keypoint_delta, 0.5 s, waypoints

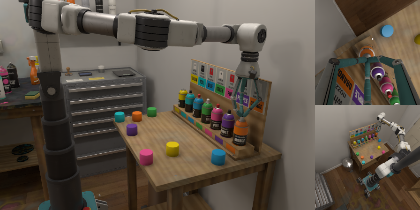R 326 346 886, 0 100 0, -79 0 61, 1, tips 0 -8 198, 6 3 198, -6 3 198. Base. Camera 1364, 0 33 94, 100 -1 0

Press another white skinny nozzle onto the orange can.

R499492500507500496495500505t500513496i482490492m517490492 B500500500
